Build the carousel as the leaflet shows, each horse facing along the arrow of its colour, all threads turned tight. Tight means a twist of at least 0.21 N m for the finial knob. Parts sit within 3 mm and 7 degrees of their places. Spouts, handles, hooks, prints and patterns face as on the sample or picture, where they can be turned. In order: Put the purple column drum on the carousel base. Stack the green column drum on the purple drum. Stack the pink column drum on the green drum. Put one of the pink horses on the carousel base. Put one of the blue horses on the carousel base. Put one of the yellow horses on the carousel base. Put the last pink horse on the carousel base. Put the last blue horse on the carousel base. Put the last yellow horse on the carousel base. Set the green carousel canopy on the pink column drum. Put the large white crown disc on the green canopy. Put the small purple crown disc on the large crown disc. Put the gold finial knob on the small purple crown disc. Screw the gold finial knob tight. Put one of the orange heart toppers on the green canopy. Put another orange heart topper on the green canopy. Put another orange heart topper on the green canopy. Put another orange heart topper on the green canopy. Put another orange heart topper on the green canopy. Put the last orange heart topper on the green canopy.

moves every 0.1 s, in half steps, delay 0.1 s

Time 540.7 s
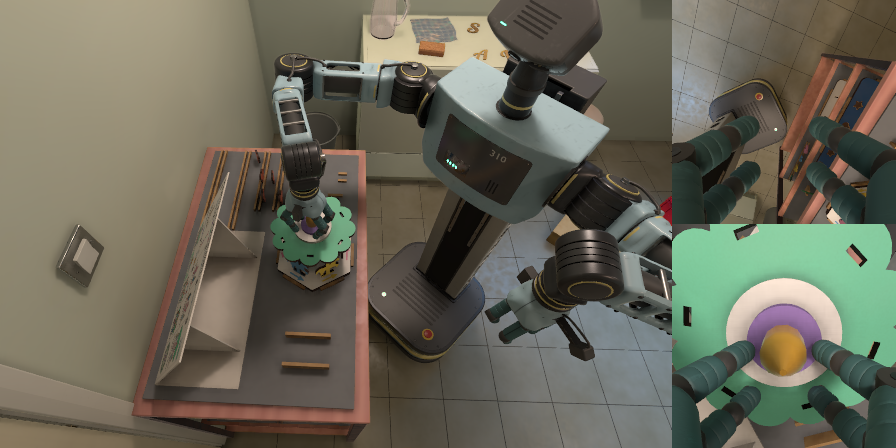C558 R484684363500600500597500475038t518473631i519527631m481525631r481475631e475639439 L576654296500600500406500466033t519525631i519475631m481475631r481525631e647626285

R525498506500348500500
R524498510500348500500
R521498516500348500500m500501500
R518498519500348500500
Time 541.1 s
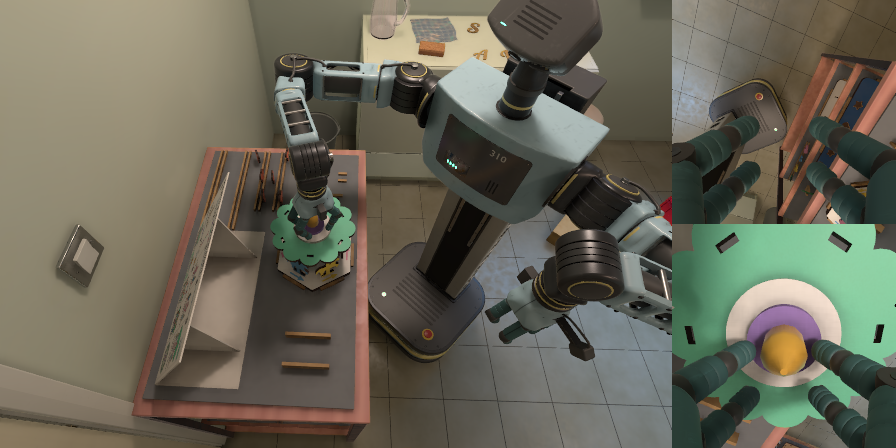C558 R488683363500600500583500556037t518473631i519527631m481526631r481474631e475639438 L576654296500600500406500466033t519525631i519475631m481475631r481525631e647627285

R512498521500346500500
R510498524500348500500
R503500525500348500500
R500500525500348500500e503502523
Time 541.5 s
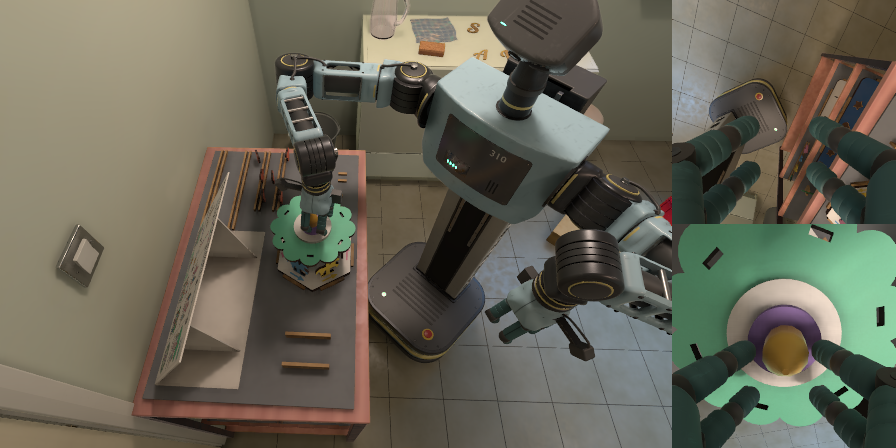C558 R490683366500600500513500599037t518473631i519527631m481526631r481474631e475640440 L576654296500600500406500466033t519525631i519475631m481475631r481525631e647627285

R494500525500348500500e504496521
R490498521500346500500
R486498520500346500500
R481498515499348499500
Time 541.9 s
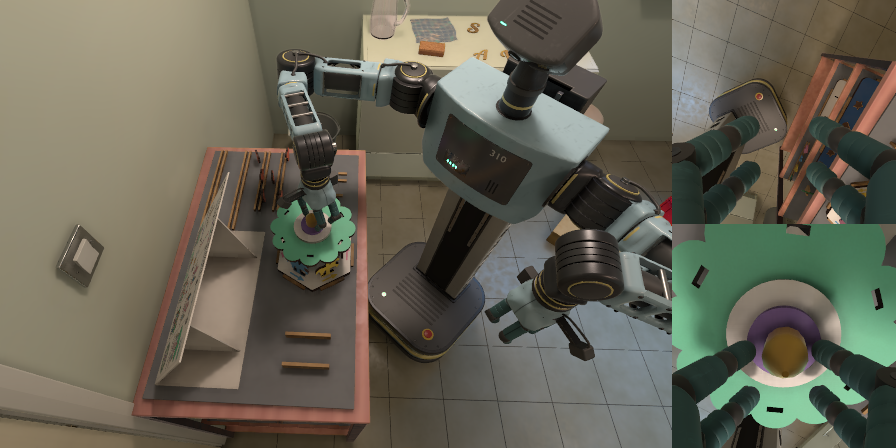C558 R489683370500600500434500575037t518473631i519527631m481526631r481474631e476640444 L576654296500600500406500466033t519525631i519475631m481475631r481525631e647627285

R480500511500348500500
R479500507500348500500
R479500501500348500500
R479500496500348500500e497502494
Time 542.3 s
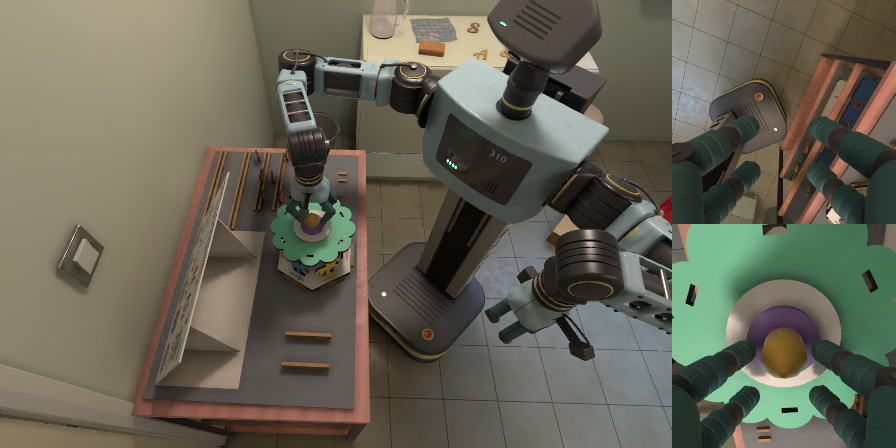C558 R486683371500600500400500500037t518473631i519527631m481526631r481474631e476641446 L576654296500600500406500466033t519525631i519475631m481475631r481525631e647627285

R480500491500346500500e497500491
R483500488500346500500e497500486
R486500486500356500500e496502484
R490498484499370499500e496502482
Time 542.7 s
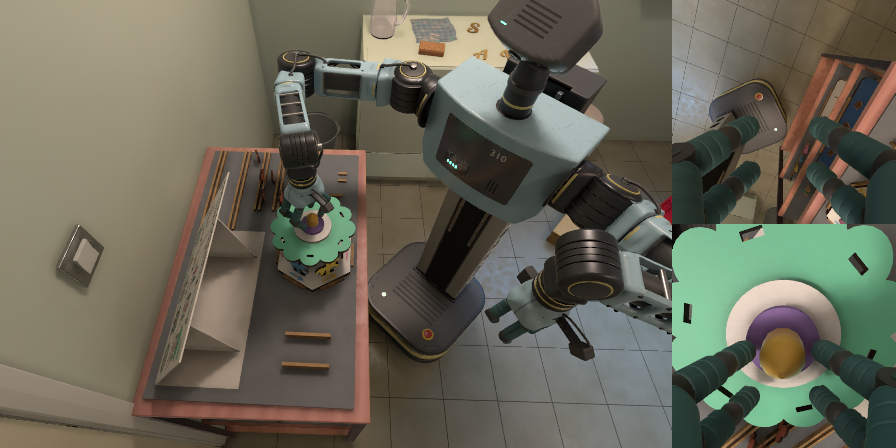C558 R482683370501600500434501425037t518473631i519527631m481526631r481474631e476641445 L576654296500600500406500466033t519525631i519475631m481475631r481525631e647626285

R494498489499400499500e497500486
R499498493499440501500
R501498499499472501500
hold
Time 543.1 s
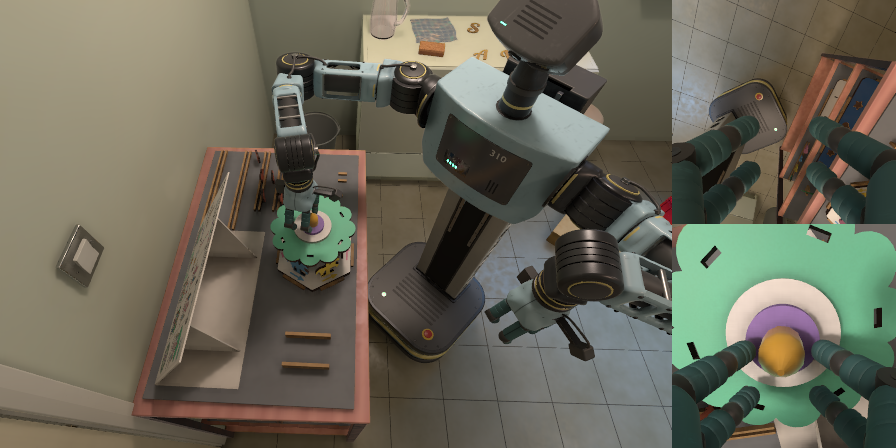C558 R481683368501600500480500402037t518473631i519527631m481526631r481474631e476641443 L576654296500600500406500466033t519525631i519475631m481475631r481525631e647626285

R501500501
hold
hold
Rt500505500i500495500m500496500r500504500
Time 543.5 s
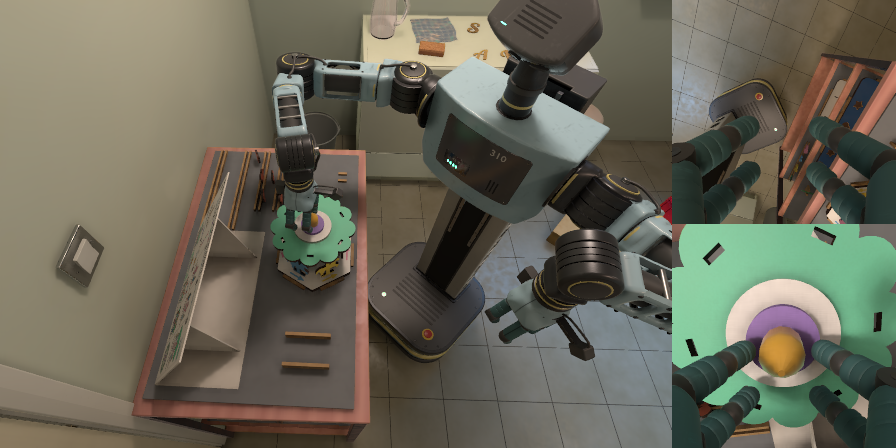C558 R481683368500600500483500402037t518473631i519527631m481526631r481474631e476641443 L576654296500600500406500466033t519525631i519475631m481475631r481525631e647626285

R501500501
Rt500505500i500495500m500496500
R501500504500506500500t500505500i500495500m500496500r500504500
R503500509500542500500t500500499i500496500m500496501r500504501
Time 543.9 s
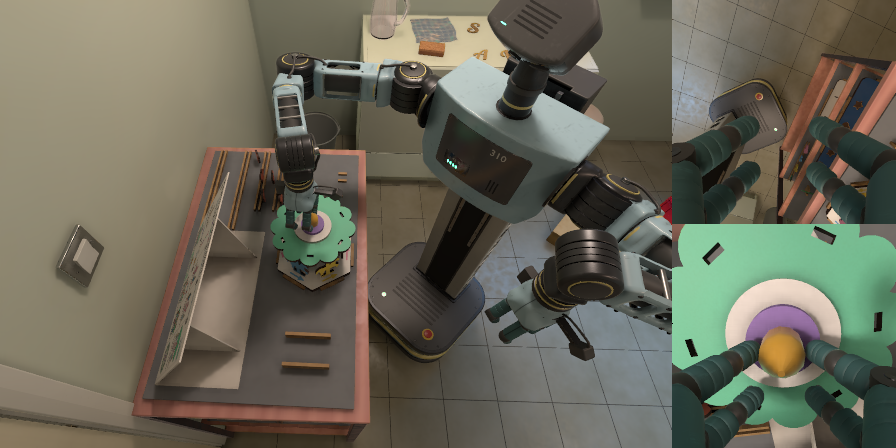C558 R481684368500600500482500402028t518478631i519522631m481523631r481477631e476641443 L576654296500600500406500466033t519525631i519475631m481475631r481525631e647626285

R505500514500584500500t500499500m500496501
R511500517500616500500t500506499i500493498m500495499r500505499
R515500519500630500500t500515495i500481492m500483493r500517493
R517500517500634500500t500523491i500471486m500473486r500527486
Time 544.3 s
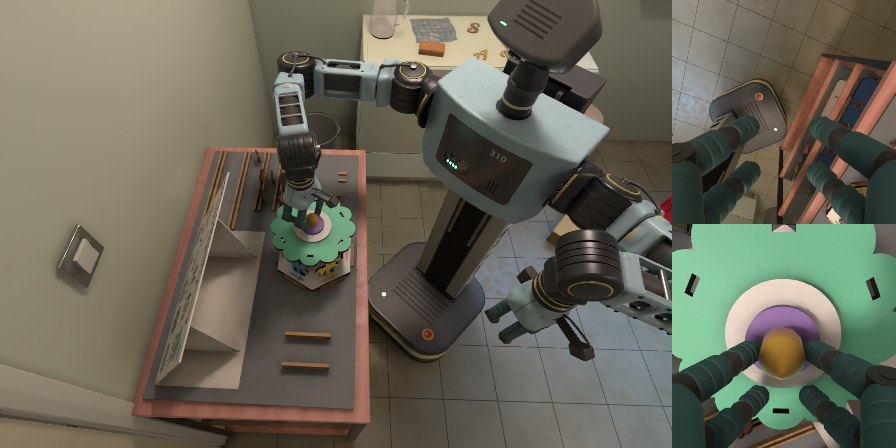C558 R482684370500600500442500419026t518478631i519520631m481518631r481482631e476642445 L576654296500600500406500466033t519525631i519475631m481475631r481525631e647626285

R518498513500636500500t500520492m500478489r500522489e500494508
R521498510500638500500t500516494i500475489m500492496r500508496e501492504 Le494506497
R523498506501638499500t500514495i500479491m500497498r500503498e500494500
R523498503501638499500t500512496i500482493m500499500r500501500e499498496
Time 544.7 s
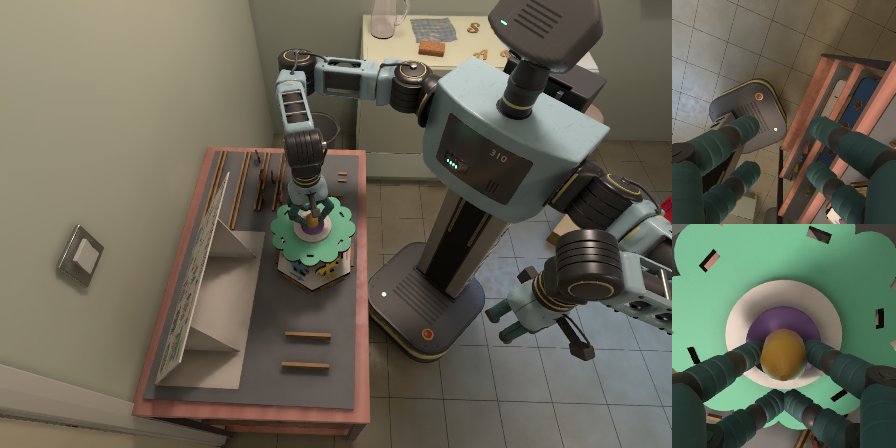C558 R485684371500600500402500481023t518480631i519520631m481506626r481494626e476641447 L576654296500600500406500466033t519525631i519475631m481475631r481525631e647626285

R523498497500638500500t500511497i500483494m500500501r500500501e499496490
R523498495500638500500t500510497i500484494m500501501r500499501
R521498490500638500500
R519498487500638500500t500509497i500485495m500502500r500498500
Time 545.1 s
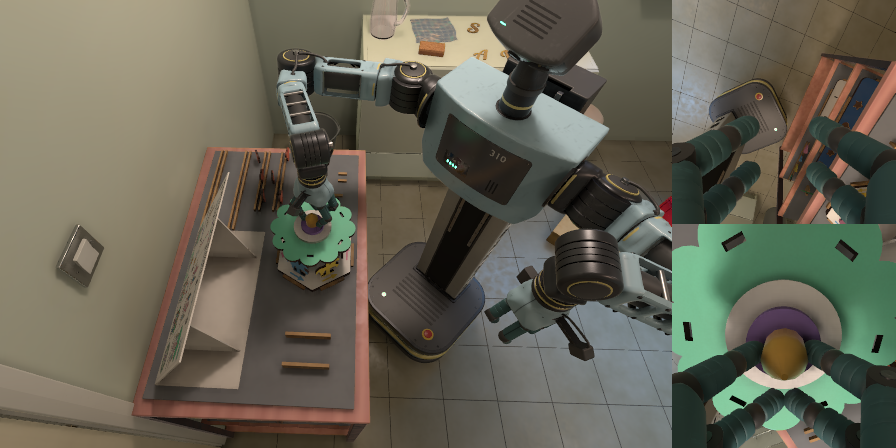C558 R488684371500600500416500555024t518480631i519520631m481507627r481493627e476640446 L576654296500600500406500466033t519525631i519475631m481475631r481525631e647627284

R516498485500638500500t500508497i500486495
R513498482500638500500t500508498i500487496m500502501r500498501
R509498480500638500500i500486495e497494477
R504498479500638500500t500510497i500483494m500498499r500502499e497494477
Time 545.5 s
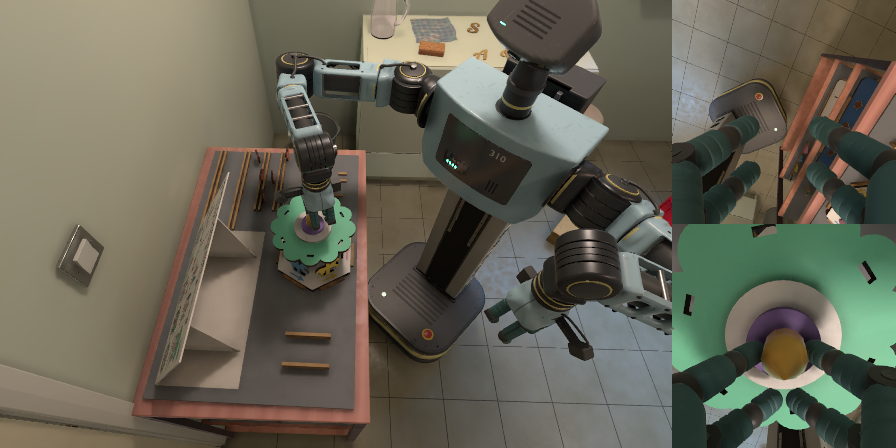C558 R490684368500600500478500597025t518480631i519521631m481509627r481491627e476641443 L576654296500600500406500466033t519525631i519475631m481475631r481525631e647627284

R500498480500638500500e499490476
R496498479500638500500t500509497i500484494m500498499r500502499
R493498482500638500500m500501500r500499500
R489498483500638500500i500485495
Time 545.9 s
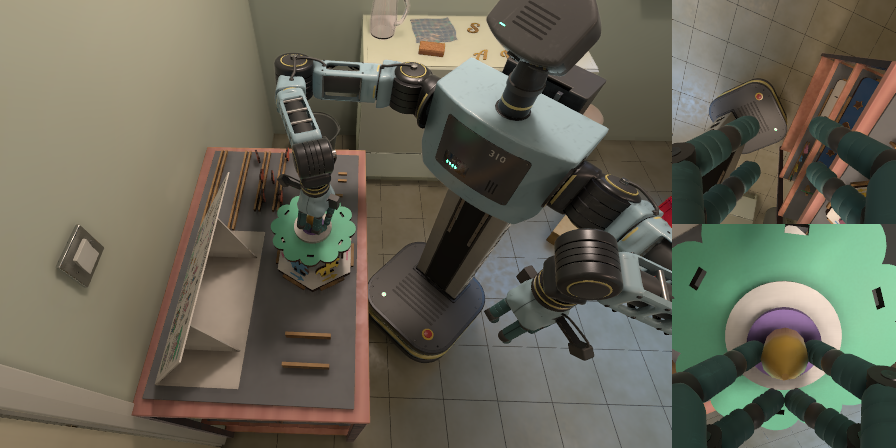C558 R489684365501600500552499586024t518480631i519520631m481508627r481492627e475639440 L576654296500600500406500466033t519525631i519475631m481475631r481525631e647627284

R486500486500638500500
R483498488500638500500
R482498493500638500500t500510497i500483494m500498500r500502500
R480498497500638500500i500482493m500498499r500502499
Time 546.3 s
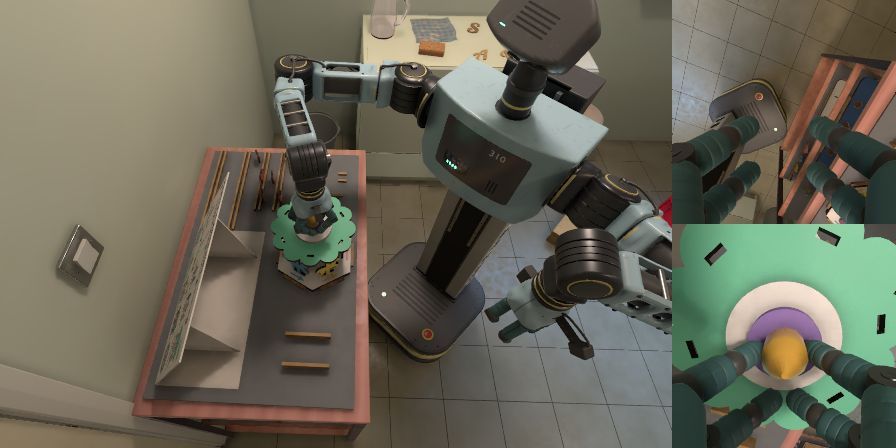C558 R487684363501600500597499526024t518480631i519520631m481509627r481491627e475639438 L576654296500600500406500466033t519525631i519475631m481475631r481525631e647628284

R482500501501638501500r500503499e500496503
R482500504501638501500i500483494r500501500e500494508
R483498508501636501500e501490510
R486500511500630500500t500510497i500484494m500501500r500499500
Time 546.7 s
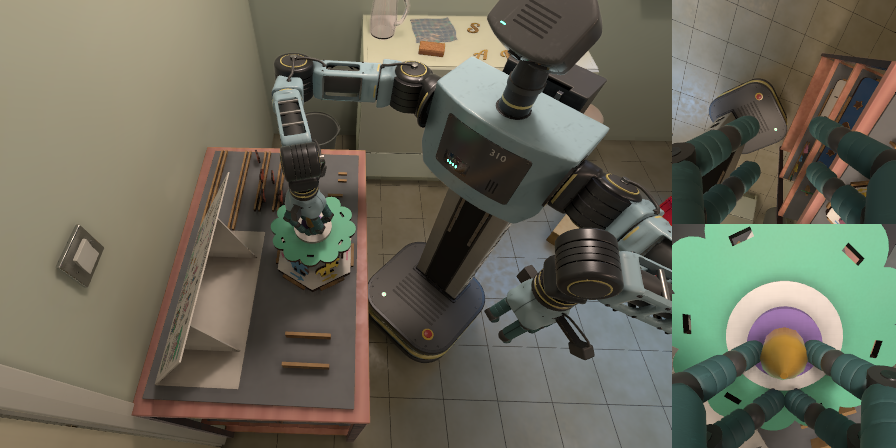C558 R484684363501600500587500452024t519480631i519520631m481508626r481493626e475639438 L576654296500600500406500466033t519525631i519475631m481475631r481525631e647627284

R487498513500616500500
R491498508500580500500t500509497i500485495m500501501r500499500
R496498504500544500500
Rt500511497i500484494m500499500r500501500
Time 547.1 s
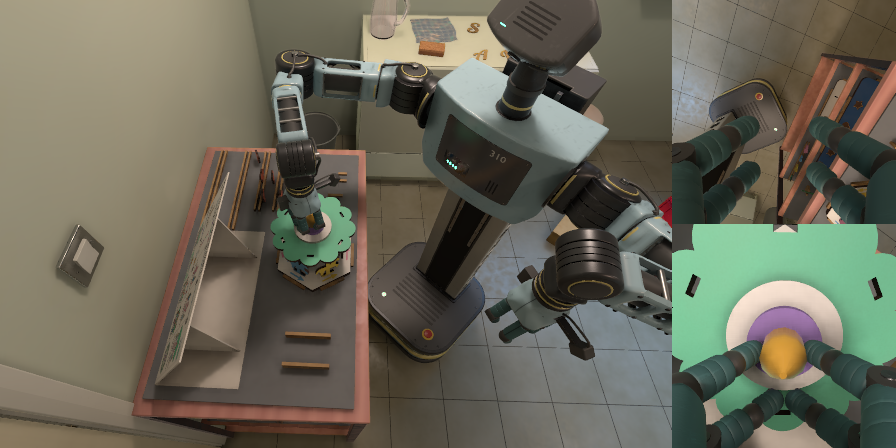C558 R482684365501600500546500411024t519479631i519520631m481509627r481492626e476638441 L576654296500600500406500466033t519525631i519475631m481475631r481525631e646628284

Rt500512496i500483493m500497499r500502499
hold
hold
Rt500506498i500492497m500499500r500501500
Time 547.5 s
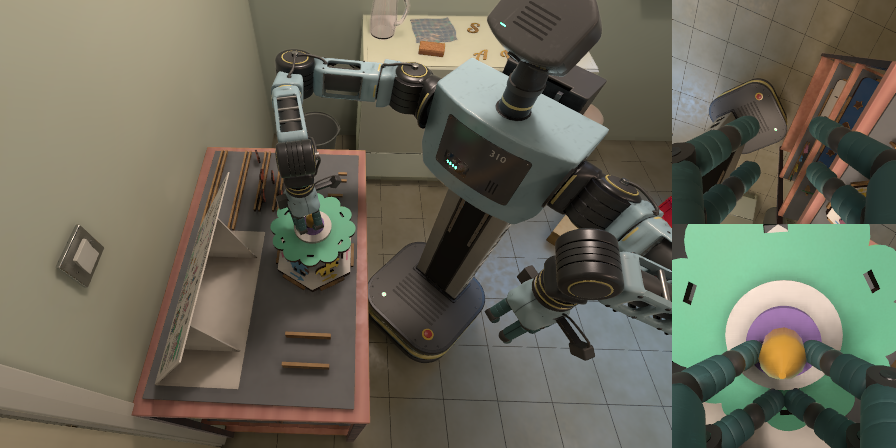C558 R482684365501600500542500409024t519479631i519519631m481507626r481493626e476638441 L576654296500600500406500466033t519525631i519475631m481475631r481525631e646628284

R500496500t500500501i500501500m500501500r500499500
Rt500498500i500502500m500503500r500497500
R500496500499494501500t500496500i500504500m500505501r500495501
R503500497499468501500t500494499i500506500m500512502r500489502
R507500493500434500500m500513503r500487503
R513500490500398500500t500498500m500513503r500487503
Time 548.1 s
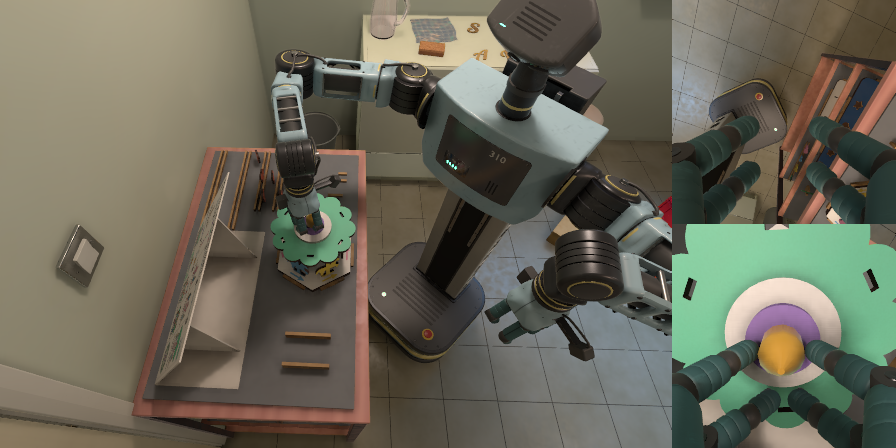C558 R481684365500600500546500411032t519475631i519523631m481512627r481488627e476638441 L576654296500600500406500466033t519525631i519475631m481475631r481525631e646628284

R517500489500372500500t500501500r500491503
R520498489499358501500m500506502r500494502
R521498493499352501500
R523498497499348501500r500498501e500498489
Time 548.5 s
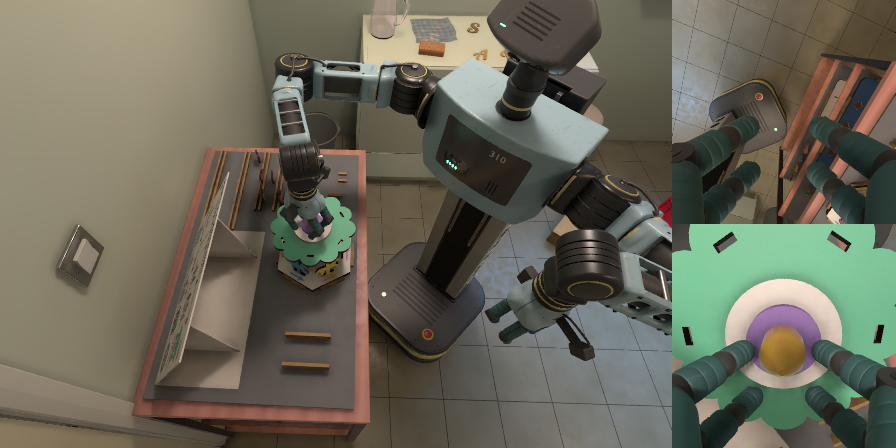C558 R484684363500600500590500456038t519473631i519527631m481524630r481476630e475639438 L576654296500600500406500466033t519525631i519475631m481475631r481525631e646628284

R524498505500348503500e500494497
R523498509500348500500m500501500r500499500
R521498513500348500500
R517498517500348500500
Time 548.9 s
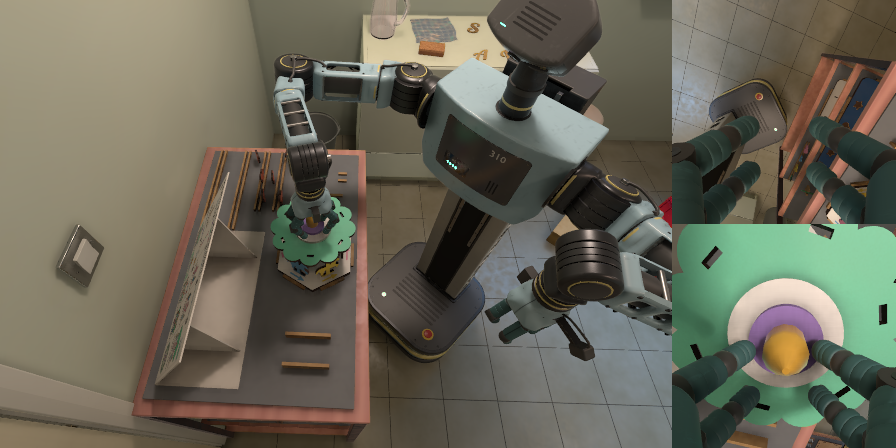C558 R487684363500600500593500538037t519473631i519527631m481526631r481474631e475639438 L576654296500600500406500466033t519525631i519475631m481475631r481525631e647627284

R514500520500348500500
R511500523500348500500
R507500524500348500500
R503498525501348501500
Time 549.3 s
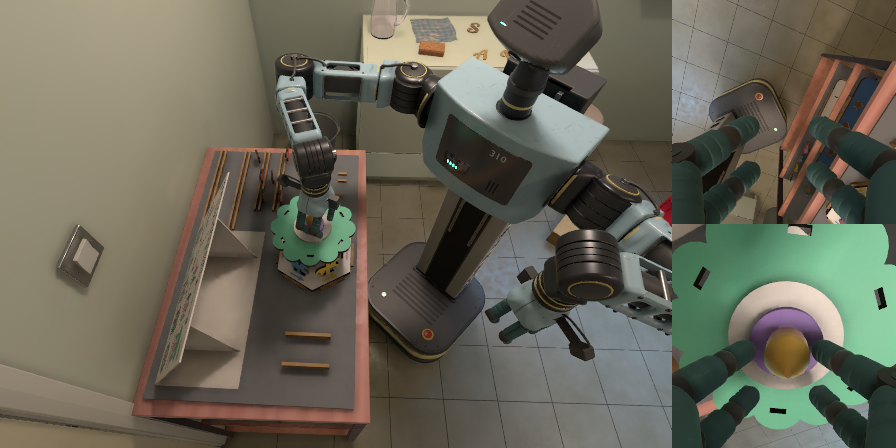C558 R489684365500600500533500594037t519473631i519527631m481526631r481474631e475640440 L576654296500600500406500466033t519525631i519475631m481475631r481525631e647627284

R497498525501348501500e503502523
R493498524501348501500e503500523
R487500521500348500500e504496521
R483500517500348500500
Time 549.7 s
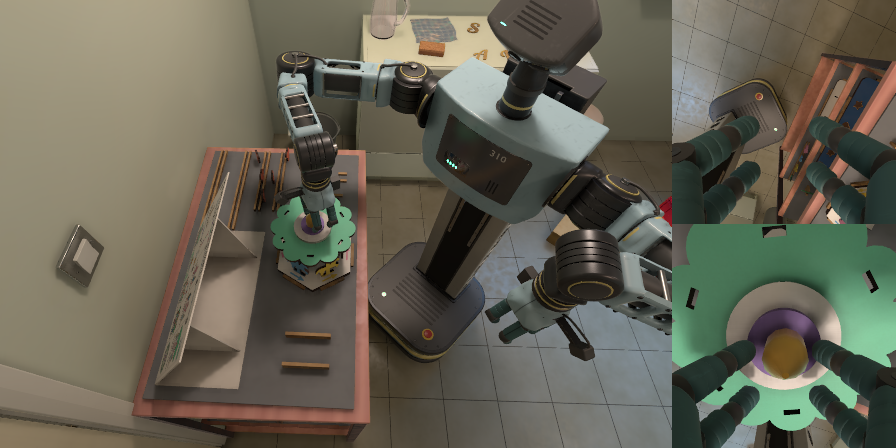C558 R489683369500600500451500587037t519473631i519527631m481526631r481474631e476640444 L576654296500600500406500466033t519525631i519475631m481475631r481525631e647627284

R480500514500346500500
R479498510500346500500
R479498504500348500500
R479500498501348501500
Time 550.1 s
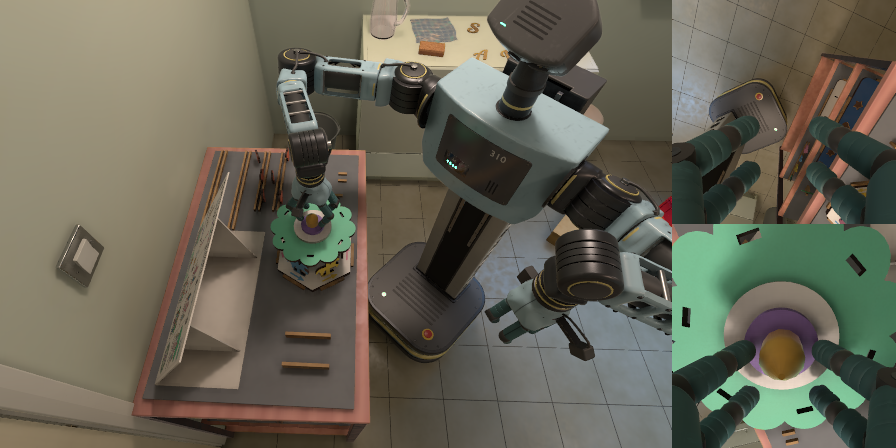C558 R486684371500600500402500521037t519473631i519527631m481526631r481474631e476641447 L576654296500600500406500466033t519525631i519475631m481475631r481525631e647627284

R480500494501348501500
R482500490501348501500e497500489
R485498487500350500500e496500484
R489498486500362500500e496500482
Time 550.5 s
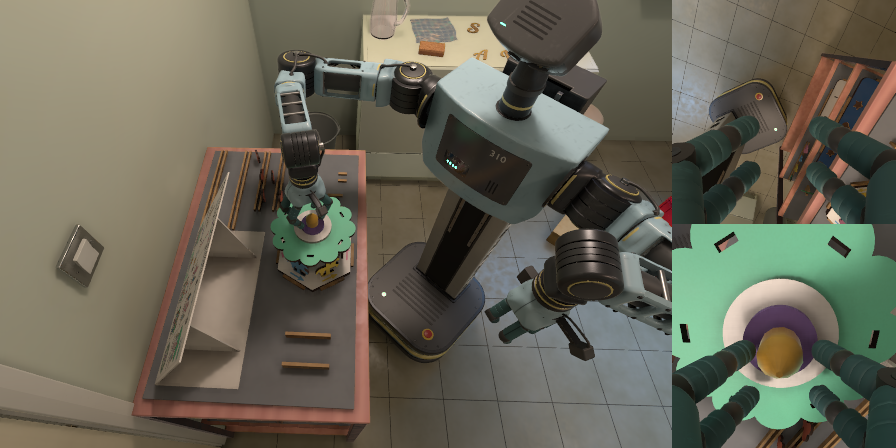C558 R483684370500600500420500440037t519473631i519527631m481526631r481474631e476641446 L576654296500600500406500466033t519525631i519475631m481475631r481525631e647627284

R492498486500382500500e496502482
R496498490500420500500e497500486
Re499500493
R501500499499482501500
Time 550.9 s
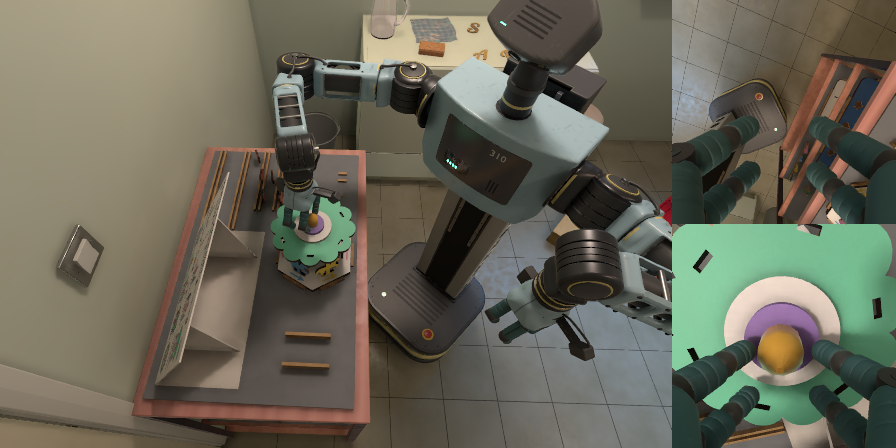C558 R481683368500600500475500403037t519473631i519527631m481526631r481474631e476641443 L576654296500600500406500466033t519525631i519475631m481475631r481525631e647627284

hold
hold
R501500501500500500500
hold
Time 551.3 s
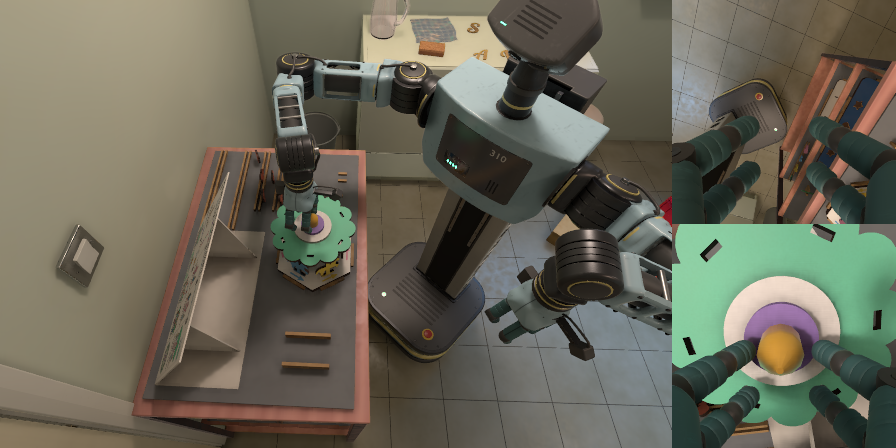C558 R481684368500600500483500401037t519473631i519527631m481526631r481474631e476641443 L576654296500600500406500466033t519525631i519475631m481475631r481525631e647627284

Rt500505500i500495500m500495500r500505500
hold
R501500501t500505500m500495500
Rt500499500i500495500m500495500r500504500
R503500506500524500500t500501500i500498500m500498500r500502500
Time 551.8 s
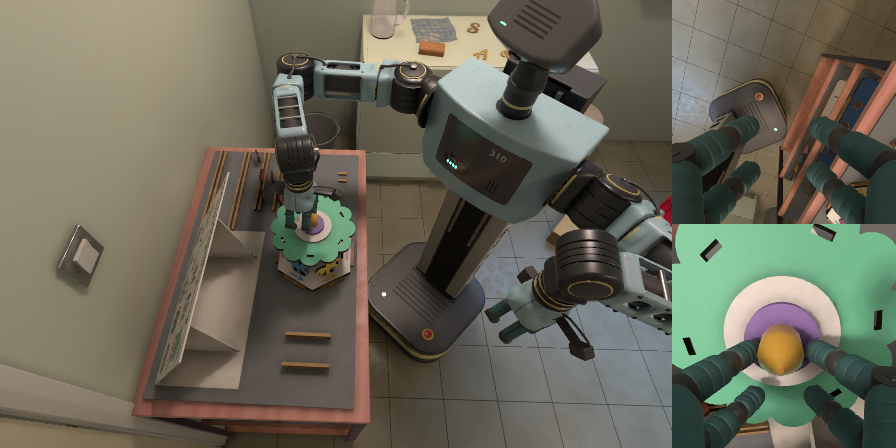C558 R481684368500600500483500401029t519477631i519522631m481522631r481478631e476641443 L576654296500600500406500466033t519525631i519475631m481475631r481525631e647627284

R506500511500564500500t500507498i500491497m500491497r500509497
R508500517500602500500t500517494i500478491m500478491r500522491
R513500519500624500500t500525489i500466482m500467482r500533482
R515498516500634500500t500525489i500467482m500472484r500528484e501496513
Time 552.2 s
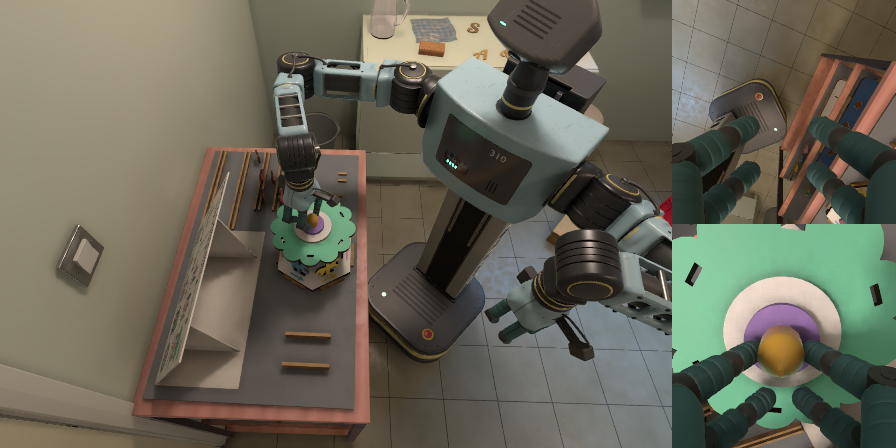C558 R481684369500600500449500414023t519479630i519518630m481509627r481491627e476642444 L576654296500600500406500466033t519525631i519475631m481475631r481525631e647627284

R518498513500636500500t500524490i500468483m500483490r500517490e501494510
R521498510499638499500t500521492i500472486m500486493r500514493e501494507
R523498506497638500500t500519493i500474488m500488494r500512494e500498503
R523498500497638500500t500518494i500476489m500489495r500510495e500498500
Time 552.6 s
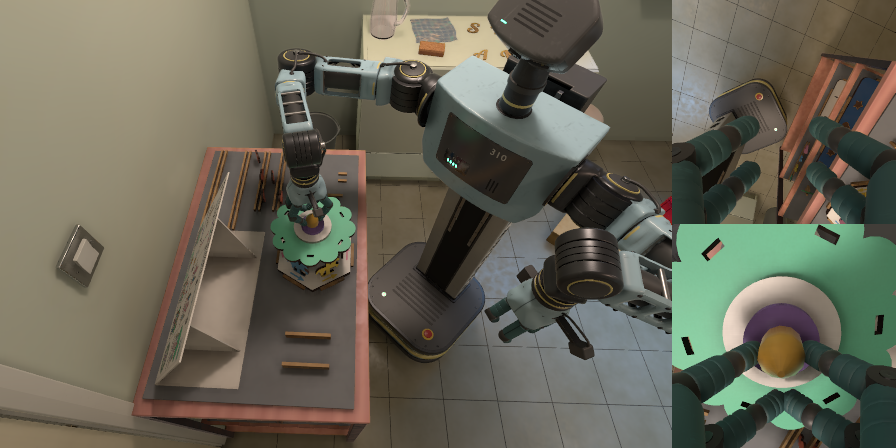C558 R484684372500600500404500472022t519480630i519518630m481505626r481495626e476641447 L576654296500600500406500466033t519525631i519475631m481475631r481525631e647627284

R524498496500638500500t500517494i500477490m500491495r500509496e497498491
R523498492499638499500t500516495i500478491m500492496r500508497e497496489
R520498489499638499500t500515495i500479492m500493497r500507497e496496484 Le499498501
R519498485499638499500t500514496i500480492m500494497r500506497e497496483
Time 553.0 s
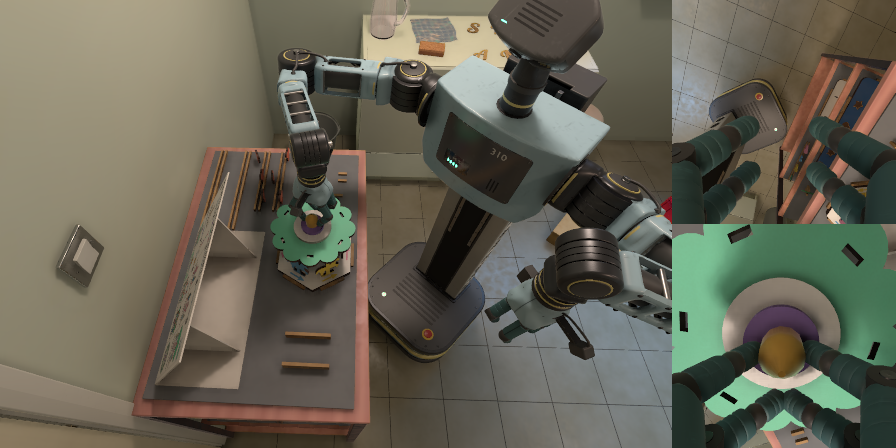C558 R488684371500600500411500546023t518480630i519518630m481506626r481494626e476641446 L576654296500600500406500466033t519525631i519475631m481475631r481525631e647627284

R516498482500638500500t500513496i500481493m500495498r500505498e496496479
R512498480500638500500t501512496i500482493m500496498r500504498
R506500477500638500500t501511497i500484494m500497499r500502499
R503500477499638499500t501510497i500485494m500498499r500501499
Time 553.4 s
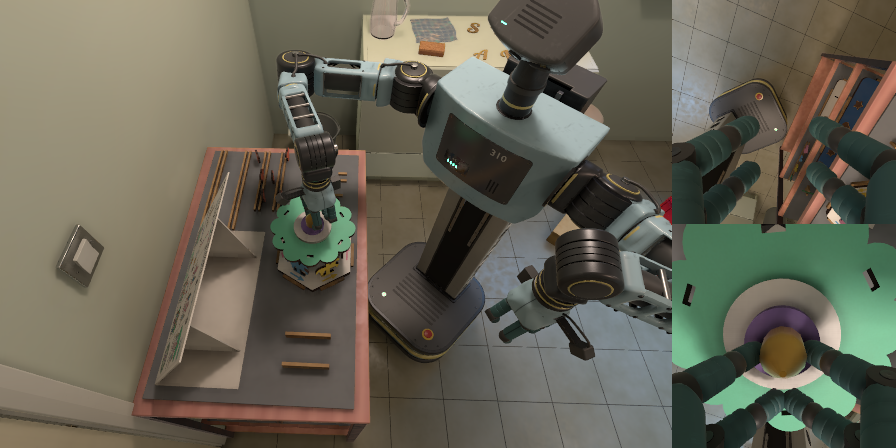C558 R490684369500600500469500595023t518480630i519519631m481506627r481494627e476640443 L576654296500600500406500466033t519525631i519475631m481475631r481525631e647627285

R497500477497638500500t500509498i499486495m500499500r500501500
R493498479499638501500t500508498m500500499r500500501
R489498480499638501500t500507498i499486495m500501500e499494482
R486498483500638500500t500506498i499487496m500502500r500499500e499492484
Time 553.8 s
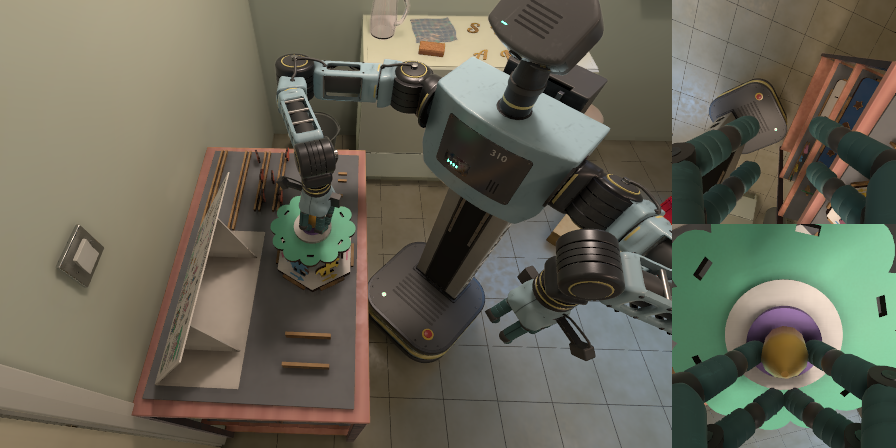C558 R490684365500600500543500590024t518481631i519520631m481507627r481493627e475640440 L576654296500600500406500466033t519525631i519475631m481475631r481525631e647627285

R483498486499638499500t500505499i499489497m500503502r500498501e500492486
R480498488497638500500t500504499i499490497r500497501
R479500493499638501500i499490497m500503501r500497501
R477500497500638500500i499490497
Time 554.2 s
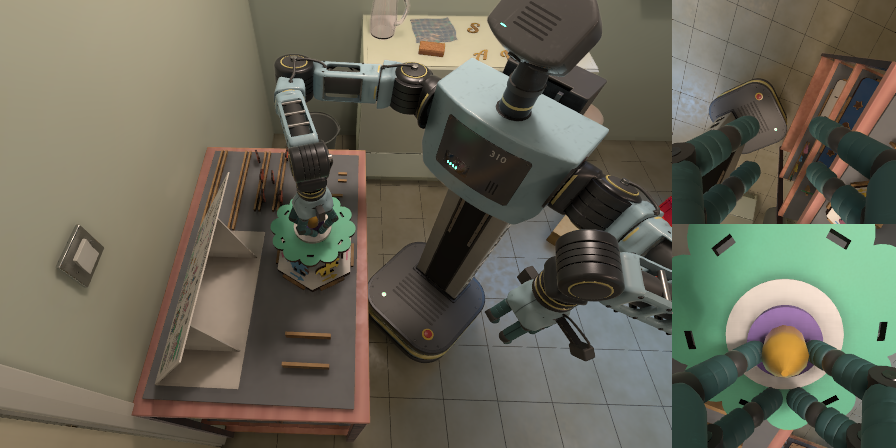C558 R487684363500600500594500534024t518481631i519521631m481510628r481491628e475639438 L576654296500600500406500466033t519525631i519475631m481475631r481525631e647627285

R479500501500638500500t500503499i499491497m500502500r500498500
R479500504500638500500i499490497
R480500508500638500500t500505499i499489497m500499500r500500499
R481500513500632500500t500507498i499486496m500496499r500503499e501492513
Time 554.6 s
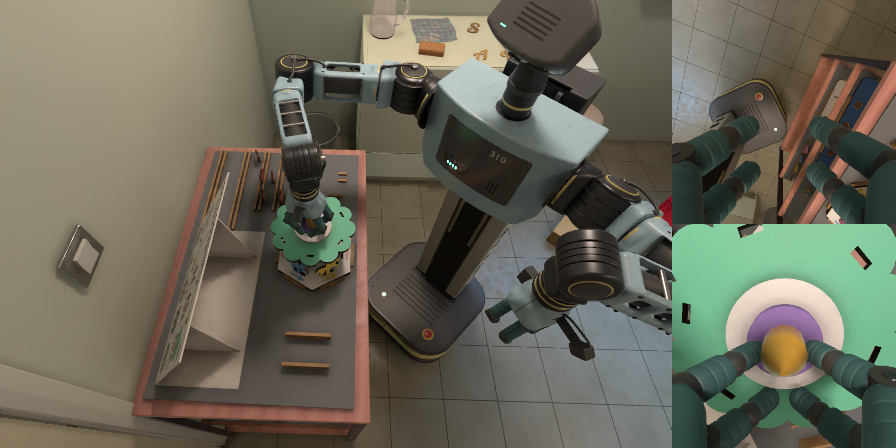C558 R484684363500600500591500459025t518480631i519520631m481512628r481489628e475639438 L576654296500600500406500466033t519525631i519475631m481475631r481525631e647627285

R486500514499624501500t500509497i499484494m500494498r500506498
R490498513499598501500i499484494
R494498508500562500500i499486495m500498499r500502499
R497498506500530500500t500508498i499488496m500501500r500499500
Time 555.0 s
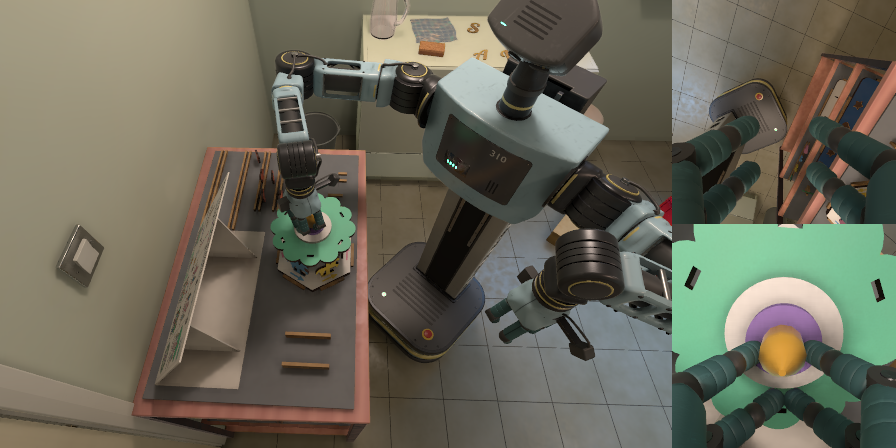C558 R481684365500600500549500413023t518480631i519519631m481507627r481493627e476639440 L576654296500600500406500466033t519525631i519475631m481475631r481525631e647627285

Rt500507498i499489497
Ri499489497m500502501r500498501
Ri499489497
Rt500505499i499492498
Rt500502500i500497499m500499500r500501500
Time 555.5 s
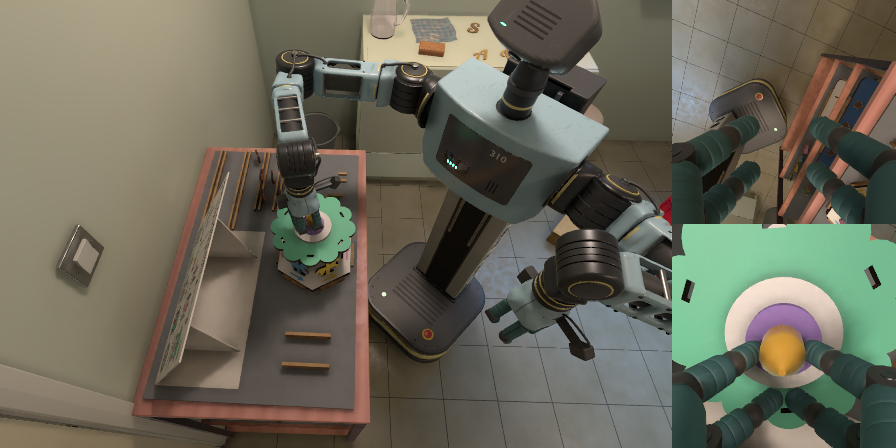C558 R481684365500600500541500409025t518479631i519520631m481509628r481491628e476638441 L576654296500600500406500466033t519525631i519475631m481475631r481525631e647627285

R500498500t500499500i500501500m500500499r500500499
Rt500497500i500503500m500503500r500497500
R500498500500494500500t500495500i500505500m500505500r500495500
R504498499500468500500t500493499i500507499m500513502r500487502
R509500494500434500500t500497500i500504500m500513503r500487503
R513500490500398500500m500512503r500488503
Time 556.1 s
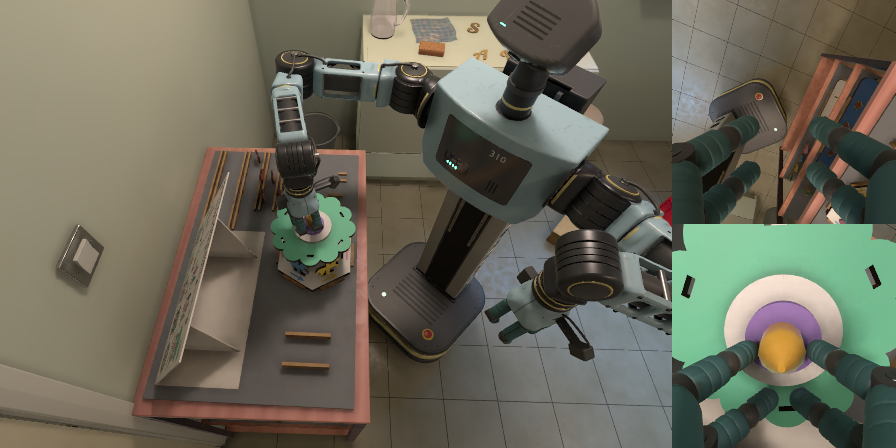C558 R481684365500600500546500411034t518474631i519524631m481513628r481486628e476638441 L576654296500600500406500466033t519525631i519475631m481475631r481525631e647627285

R517498489500372500500t500501500m500508502
R521498490500358500500
R523498495500350500500r500497500
R524498499500348500500r500498500
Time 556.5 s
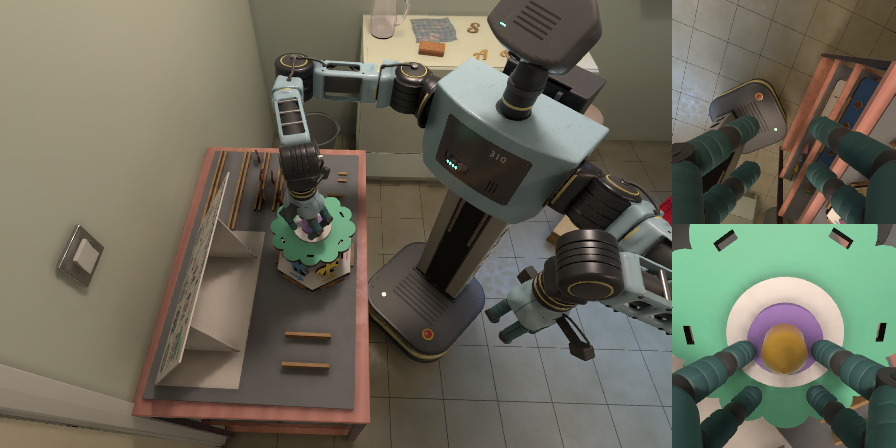C558 R483684363500600500589500455037t518473631i519526631m481525631r481475631e475639439 L576654296500600500406500466033t519525631i519475631m481475631r481525631e647627285

R525498503500348500500m500501500e500498494
R524498507500348500500e500496500
R521498513500348500500
R520498517500348500500
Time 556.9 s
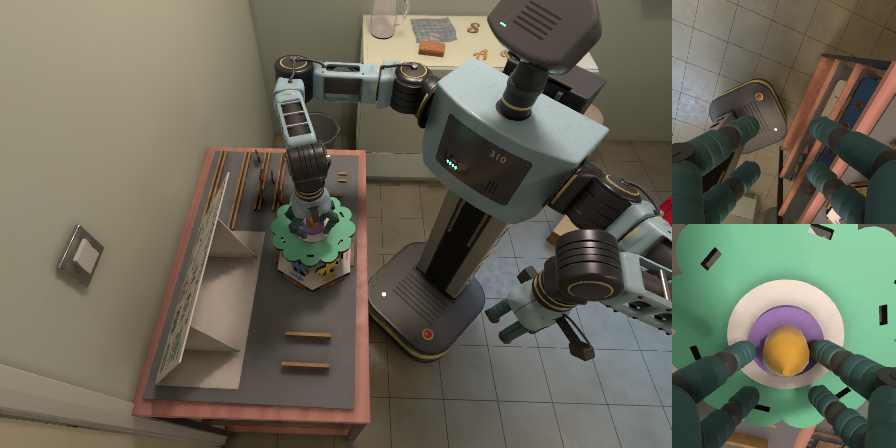C558 R487684363500600500593500537037t518473631i519526631m481526631r481474631e475639438 L576654296500600500406500466033t519525631i519475631m481475631r481525631e647627285

R515498521500348500500
R511498523500348500500
R505498526500348500500
R503500525500346500500
